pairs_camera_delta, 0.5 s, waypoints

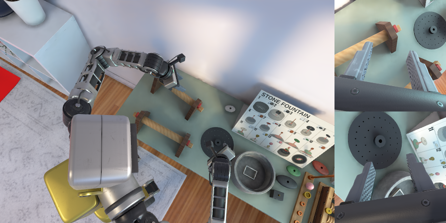R 243 174 941, 24 -19 95, 66 -69 -31, 48. L 63 -125 925, 54 25 80, 18 90 -41, 52. Base. Camera 1141, 3 -35 -94

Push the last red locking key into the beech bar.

R: position x=+0 y=+0 z=+0 | L: position x=-92 y=-82 z=+154 rotation rx=+1.4 ry=+5.6 rz=+17.3 | base forward=+0 left=+0 turn_left=+0.0
